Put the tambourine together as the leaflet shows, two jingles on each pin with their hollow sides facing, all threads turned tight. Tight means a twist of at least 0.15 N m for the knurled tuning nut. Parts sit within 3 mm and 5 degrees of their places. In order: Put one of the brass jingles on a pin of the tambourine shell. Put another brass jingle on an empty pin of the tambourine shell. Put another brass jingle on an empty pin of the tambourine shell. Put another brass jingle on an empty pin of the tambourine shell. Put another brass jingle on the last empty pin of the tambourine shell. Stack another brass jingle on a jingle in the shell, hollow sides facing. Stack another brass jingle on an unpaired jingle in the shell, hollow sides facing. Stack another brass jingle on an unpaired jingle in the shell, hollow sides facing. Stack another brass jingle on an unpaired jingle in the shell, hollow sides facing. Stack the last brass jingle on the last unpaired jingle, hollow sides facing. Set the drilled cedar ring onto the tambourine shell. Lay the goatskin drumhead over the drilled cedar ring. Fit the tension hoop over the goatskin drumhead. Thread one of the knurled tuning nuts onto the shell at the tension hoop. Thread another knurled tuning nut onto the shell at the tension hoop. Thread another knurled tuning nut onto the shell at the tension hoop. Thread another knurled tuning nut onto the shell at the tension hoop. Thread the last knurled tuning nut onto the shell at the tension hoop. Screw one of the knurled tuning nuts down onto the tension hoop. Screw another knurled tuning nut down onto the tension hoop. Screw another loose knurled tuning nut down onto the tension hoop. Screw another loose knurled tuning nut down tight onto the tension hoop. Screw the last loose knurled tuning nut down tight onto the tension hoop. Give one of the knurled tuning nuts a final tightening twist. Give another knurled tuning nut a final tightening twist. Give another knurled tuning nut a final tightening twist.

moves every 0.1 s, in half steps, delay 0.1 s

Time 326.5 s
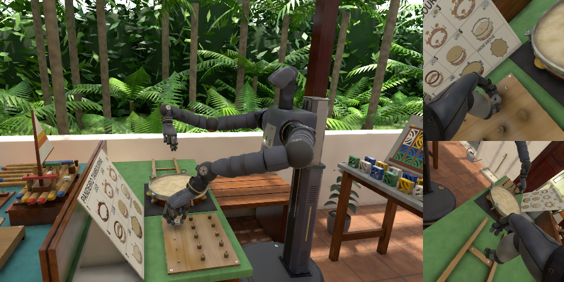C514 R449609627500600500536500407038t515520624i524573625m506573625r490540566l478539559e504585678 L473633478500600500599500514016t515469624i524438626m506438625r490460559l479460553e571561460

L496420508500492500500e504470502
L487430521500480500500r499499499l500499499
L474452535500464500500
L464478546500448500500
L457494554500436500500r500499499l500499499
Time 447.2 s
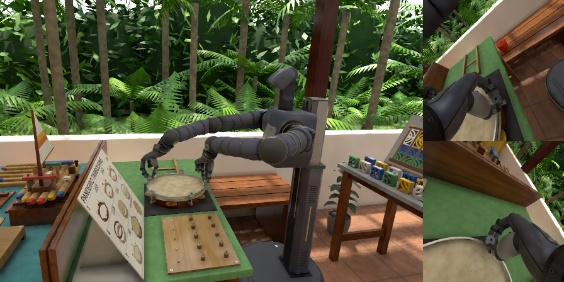C514 R431624557500600500406500534016t514532623i524563625m505562624r490541557l479540552e504572614 L499624554500600500528500404016t515469624i523437626m506439624r490460558l479460553e552564469

R500498502 L504498502500588498500t501490497r500499499l500499499
R500498502 L502498502502578500500i500507498
L502498502500558500500t503487497r499499499
L504498500500532500500t503485496i499508498m500505498r499499499
Lt502483495m500506498
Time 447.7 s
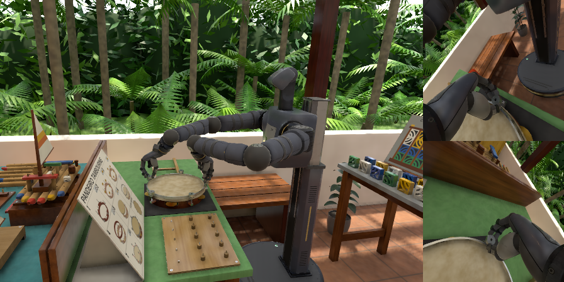C514 R431624557500600500406500535016t514532623i524563625m505562624r490542556l478541551e504572614 L499624554500600500459501409017t514471624i524439625m506439624r490458556l478458551e541571478

Lt502483495
Lr500499500
L502500500500500500500
hold
hold
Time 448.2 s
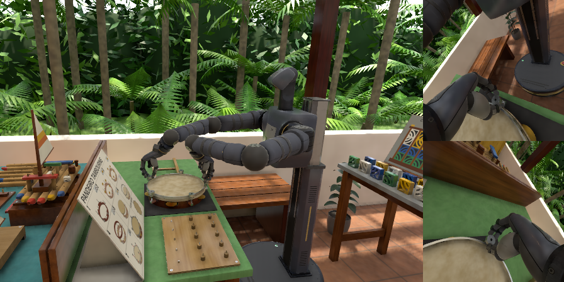C514 R431624557500600500406500534016t514532623i524563625m505562624r490542556l478541551e504572614 L499624554501600501454501411016t514471624i524439625m506440624r490457556l478458551e540571479

hold
R500498502500496500500t504513496i499495498m501496498r500501500 L502498502498496502500t502487496i499506498m500504498
R500498502500492500500t501505499i499498499m500498499 L502498502496490502500t501495499i500502499m500502499
R500498502500482500500t500499500i500501500m500501500r500499500 L502500500498480500500t500501500i500499500m500499500
R500498500500470500500t499498500i500502500m499502500r500499500 L502500500498468500500t500502500i500498500m500498500
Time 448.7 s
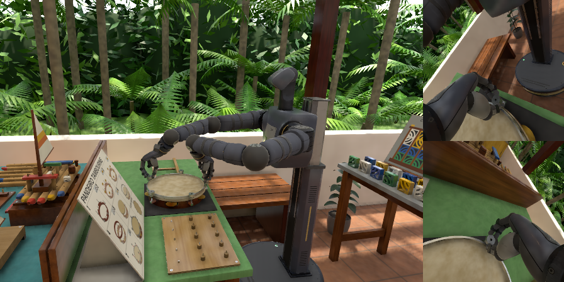C514 R431624558500600500405500530018t515531624i524564625m506563624r490543556l478541551e503572616 L499624554500600500458500409018t514472624i524439625m506439625r490457556l478458551e540571478

R500498500500450500500t499498500i500503500m500503500 L500500500498448500500t501502500i500497500m500497500
R500500500500432500500t499497500i500504500m500504500 L500500500500430502500t501503500i500496500m500496500e544482462
R500500502500432500500t500494500i500504501m500506501r500498502l501498502e483504567 L500498500500420502500t501505500i500492500m500492500r500500503l500500502
R502500500498438498500i500503501m501505501r500499506l500498505 L500498500500418500500t501503500r500502506l501502505
R502498500498442498500t501497500i500502500r500499506l500499504 L500498500500420500500r500501504l501503504e531464481
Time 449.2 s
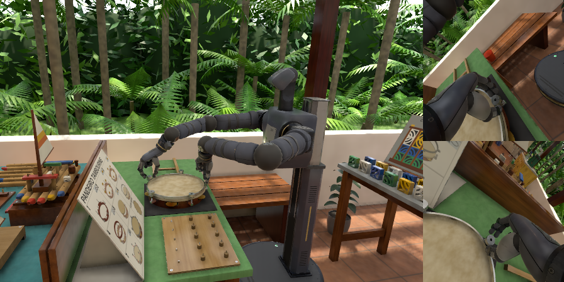C514 R431624558500600501402500479030t514524624i524569625m505569625r490540558l479540552e499574631 L499624554500600500515500401030t514477624i524431625m506432625r490457558l478458552e549568471

R500502500500448500500l500500503 L500500500500426500500m501498501r500503504l501502504
R498500502500452500500i500501500m500501500r500500502 L500500500500430500500r500502504l500500503e510470496
R500500500498452500500r500500502l500500502 L502500500500430500500
R500500500498450500500r500500502 L500498500500428500500l500500502
R500500500500450500500r500500502l500500502 L500500500500426500500r500499501
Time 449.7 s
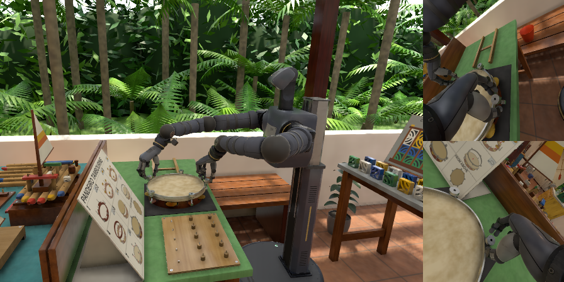C514 R431624558500600500424500435034t515523624i524571625m506571625r490540564l478539557e498576637 L500624554501600500574499433034t515477624i524429625m507428626r490460565l478460558e554560468

R500500500500448500500r500500502 L498500502500420502500r500499501e465502522
R500502500500448500500l501500502 L498500502500408502500
R500500502500454502500 L498498502500398500500
R500500502500472502500 L498498502500394500500e418502574
L498500500498398500500
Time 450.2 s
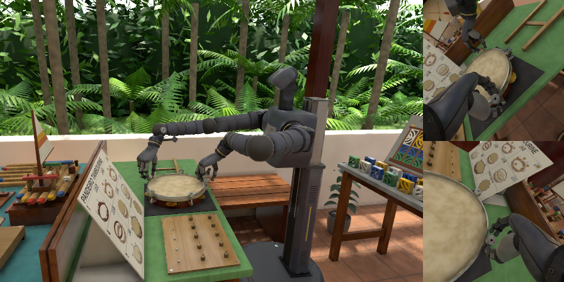C514 R431624558500600500460500408034t515523624i524571625m506571625r490540566l479539560e499578632 L499624554500600501598500521034t515477624i524429625m507428626r490460566l478461559e538562480

L500500500498418500500e441504571
L502500500498442500500e462492550
L502498500498470500500
hold
L500500500
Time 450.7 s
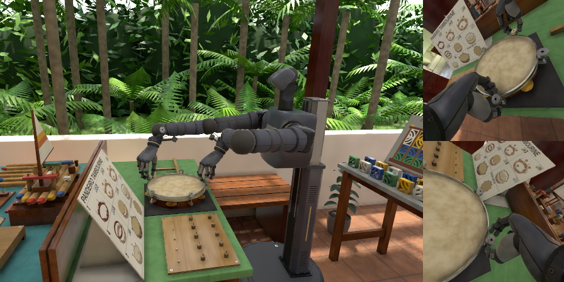C514 R431624558500600500460500408034t515523624i524571625m506571625r490540566l479539560e499578631 L499624554499600500579501562034t515477624i524429625m507428626r490460566l478461559e530561491

hold
hold
R500500498i500498500m500498500 L500500500t500499500i500501500m500502500
R500500498500502500500t500509500i500490500m500490500 L498502498500502500500t500490500i500509500m500511500
R500500498500512500500t500511500i500489500m500488500 L498502498500512500500t500488500i500511500m500512500
R500500500500524500500t500510500i500494500m500495500 L500500498500524500500t500498500i500501500m500502499
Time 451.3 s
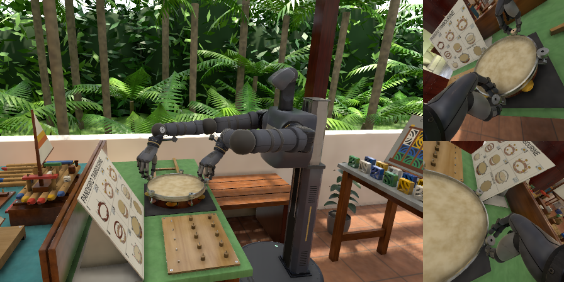C514 R431624557500600500459500409023t515527624i524565626m506565625r490540566l479539560e499578631 L499624554500600500580500560023t515472624i524434625m507435626r490460566l478461559e530561491

R500500500500544500500t500499500 L500498500500544500500t501494498i499500499m499501498r500500499l501500499
R500500500500562500500t501505498i499496498m500497498r500500499l500500499e495484528 L500500500500562500500t501487496i499503498m499504497r500500497l501500497e544488448
R500500500500572500500t502511496i498493497m500493497r500500497l500500497 L500500498500576500500t501485496i499505499m500506498
R502500500500578500500t503515495i498492497m500493497 L500498498500586500500t500485495i499505499r500500497l501500497
R502500498500580498500i499492498r500500497l501500497 L500498498502592500500m500505498r500500497e573496437
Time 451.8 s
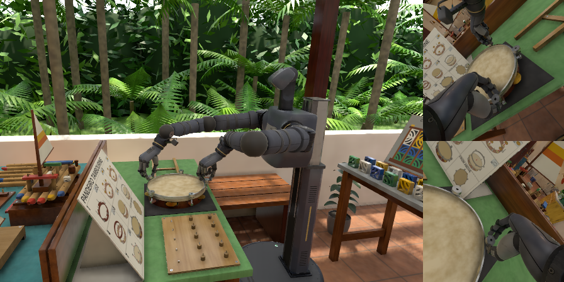C514 R431624558500600500419500441017t514530624i524563625m506562625r490540564l479539558e498576637 L499624554500600500599500511017t517469624i523436625m506438624r490460563l479461556e538560480

R502500498500582498500r500500497 L500500498502592500500t499485495i499508498m500507498l500500498
R502498498500576500500r500500497l501501498 L500498500502586500500r500500497l500500498e552488464
R502498498500568500500i498491497r500500497l500500498 L500500500502578500500l500499498e533476482
R502498498500562500500 L500500500500574500500r500499497l500499498
R502498500500552500500r500501497l500500498 L500498500500568500500
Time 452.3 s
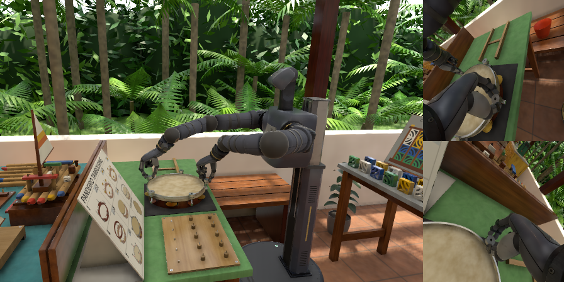C514 R431624558500600500400500506016t514530623i524562625m506561625r491540560l479540554e500573626 L499624554500600500577500436017t516469624i523436625m506438625r490460559l479460553e553556469

R502498500500542500500 L500498500502566500500
R502498498500532498500t504512497i499493498m500496499l500501498 L500498502502568500500r500499499l500499499e492540500
Rt503509498i499495498m500497499r499501498 L502500502500574500500t499487496i499507498e484576501
Rl500501499 L502500500500578500500t499485496r500499499l500499499
R502500500500500500500i499494498r499501499l500501499 L502500500500586500500t499488496i499506498m500506497r499499499
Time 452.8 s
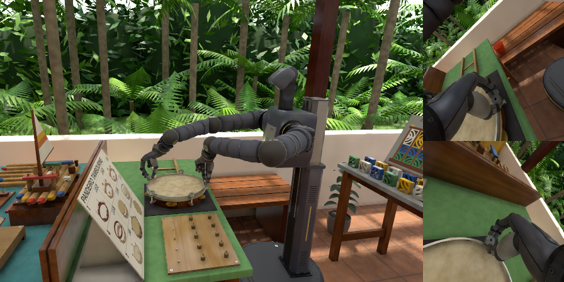C514 R431624557500600500406500534017t514530624i524562625m507562625r490541557l479541551e504572614 L499624554501600500522500403017t516469624i523437625m506438625r490458557l478459551e552564469

Rr500502499 L502498502500590500500t499490497i500504499m500505498
R504498502 L502498502500578500500r500499499
L504498502500560500500t499488497
L504498502500534500500t499487496i499505498
Lt499488497i499504499
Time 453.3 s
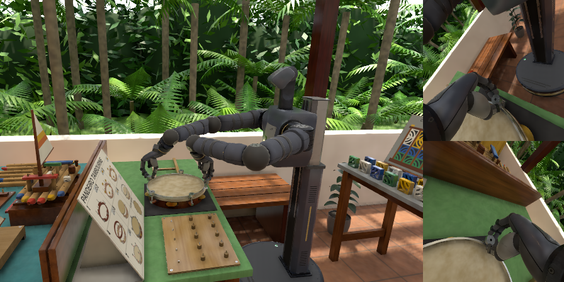C514 R431624557500600500406500534017t515530624i524563625m507561625r490543556l478542551e504572614 L499624554501600500456501410018t515470624i524437625m507438625r490457556l478458551e541571478

Lt500486496i499505499
Lt501485495m499506497
Lt501484495i499506498m499507497
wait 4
R502498500500498500500t502505499i499497499m500498499 L502498500500498502500t500492498i499503499m500503499
R502498500500492500500t499500500i500499500m500499500 L502498500500492502500t500501500i500501500m500501500
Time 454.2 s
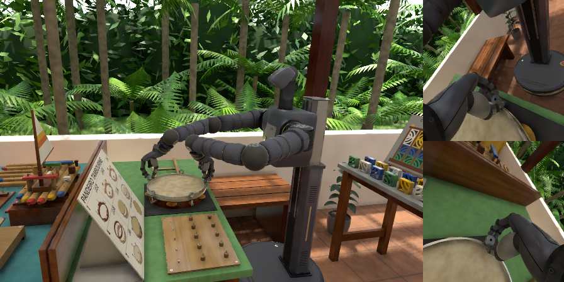C514 R431624557500600500406500534017t515530624i524563625m507562625r490543556l478542551e504572614 L499624554501600500455500411017t515470624i524437625m506438624r490457556l478458551e540571479

R502498502500482500500t500498500i500501500m500502500 L500498500500482500500t500502500i500499500m500499500
R502498500500470500500t500497500i500503500m500503500 L500500500500470500500t500502500i500497500m500497500e517488483
R500498500498450500500t500496500i500503500m500504500e477500565 L500500500500450500500t500503500i500496500m500496500
R500498500498430500500t500495500i500506500m500507500r500499502l500499501 L500498500500432500500t500505500i500494500m500494500r500501502l500501501
R500498502500424500500t500496500m500507500r500496503l501498505 L500498500500426500500m500494500r500502506l501503503
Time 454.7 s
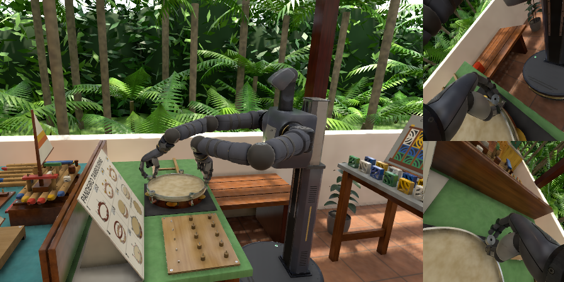C514 R431624557500600500400500503025t515526624i524567625m507566625r490543556l478542551e500573623 L499624554500600500484500401025t515474624i524434625m506434625r490457556l478458551e544569474

R502502500500424500500i499503500m500504500r500498506l500499504 L502500500500426500500i500497500r500502506l500501504
R500500500498424500500r500499504l500499503 L500498500500428500500i500498500r500502504l500501503
R498500502498424500500l501499504 L500500500500430500500r500501503l500499504
R498500502500426500500r500500502l501499504e499508512 L500500500500436500500
R500500500500426500500r500500502 L500500500500444500500m501500500r500500502
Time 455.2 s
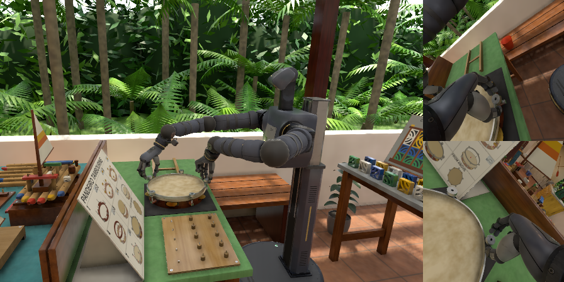C514 R432624558501600500427501432033t515523624i523571625m507571625r490540562l479539558e498576638 L499624554500600500554500416033t515477624i524429625m506429625r490460563l478460557e554562467

R500498498500432502500r500500502 L500500500500466500500r500500502l500500501
R500502500500444500500r500500502l500500501 L500500500
R500500502500466500500r500500502 L500500500500498500500r500499502l501501502
Rr500500502 L500500500
hold
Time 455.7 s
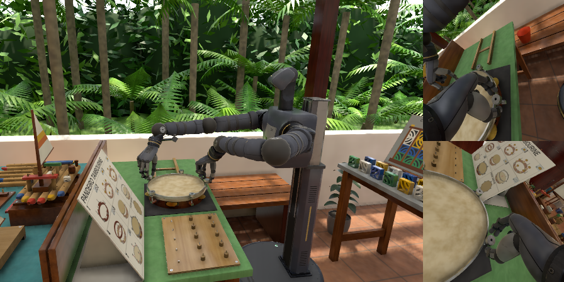C514 R432624557501600500460500408033t515523624i523571625m507571625r490540565l479539559e499577632 L499624554500600500566500425034t515477624i524429625m507429625r490460566l479460559e555562467

R500500500
hold
Rt500503500i500496500m500496500 Lt500496500i500503500m500503500
R498502500t500511500i500488500m500489500 L498500502t500488500i500510500m500511500
R496502500500502500500m500489500 L498498502500502500500i500510500
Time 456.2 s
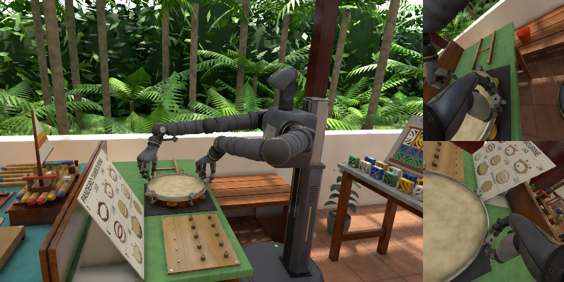C514 R431624557500600500460500408029t515525624i524568626m507569625r490540566l479539559e499577632 L499624554500600500566500425029t515475624i524431625m507431625r490460566l479461560e555562467

R498502498500512500500t501504499i500498499m500498499 L500498502500510500500t501499500i500499500m499500500
R500500500500524500500t501509497i499497498m499498498r500500498l500501498 L500500502500524500500t501494498i500498500m499499499r500500498l500500499
R500502502500544500500t502516494i499495497m499496497r500500497l501500497 L500500502500542500500t501488496i499502499m499503498r500500497l500500497
R500500500500562500500t502516495i499493498r500500497l501501497 L498500500500558500500t501484495i499506498m500506497
R500498498500572500500t503514496i499492498m500494498r500500497l501501497 L498498500500568500500r500500497l501500497
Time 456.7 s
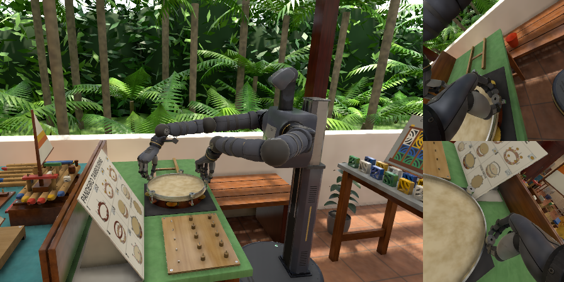C514 R431624558500600501439501421017t514531623i524563625m506563624r490540563l479539557e498578635 L499624554500600500547499412018t516469624i523436625m506436624r490460564l479460558e554562468

R500500498498578500500r500500497e498474496 L500498500502574500500t500485496i499507499m500507498r500500497
R502500498498580500500r500500497l500500498 L500498502502568500500i499507499l501500498
R502500500500582500500r500500497l500500498 L500498502500556500500r500500497l500500498
R502500500500584500500 L502498502500534500500m500507497l500500498
R502500500500582500500r500501498l500501498
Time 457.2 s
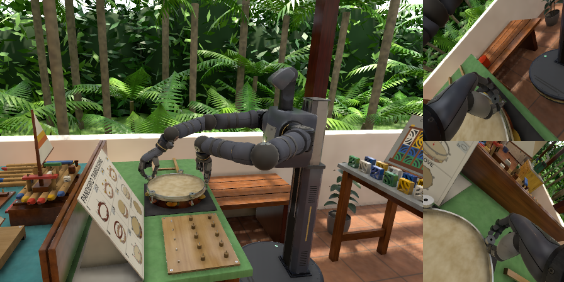C514 R431624557500600499400500490017t514531623i524563625m506562624r490540559l479540553e499572629 L499624554500600500489500401017t516468624i523437625m506437625r491460560l479460554e546568473

R502498500500574498500 L502498500500502500500t499488496i500504498m500506498r499499497l500499498
R502498500502562498500 Lt499489497i500503499m500505499
R502500500502536500500t503515496r499501499l500501499 Lt500488496i500504499m500506498
R502500500500514500500 Lr500499499l500499499
L502500502t500487496i499505499m500508497
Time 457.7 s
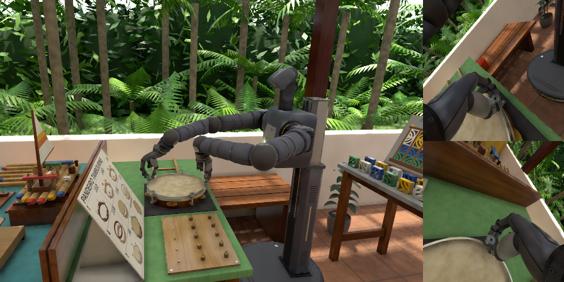C514 R431624557500600500406500534017t514531624i524563625m506562624r490541557l478542552e504572615 L499624554500600500488500401017t516468624i524436625m506436625r490459557l479459552e546569473

Rr500501499 Lt500485495i499506498r500498499
hold
hold
hold
hold
